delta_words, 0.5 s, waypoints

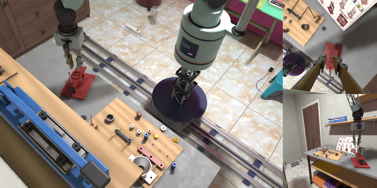R -289 1029 937, -1 100 0, -99 -1 17, 30. Camera 1262, 6 80 59, 100 -7 0

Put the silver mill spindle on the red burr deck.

R right 66 up 3 near 167 ccw 18
